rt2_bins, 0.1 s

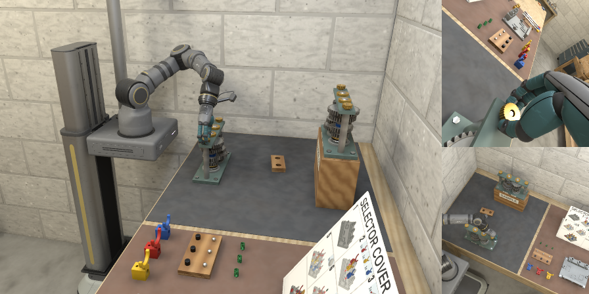R 395 -171 985, 1 1 -100, -13 -99 -1, 21, tips 13 23 104, 20 56 104, 5 57 105. Base. Camera 681 -1293 1478, -19 89 -41, 98 21 0

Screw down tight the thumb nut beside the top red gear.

0 128 128 128 128 128 85 236 128 127 129 128 128 128 128 128 128 128 128 128
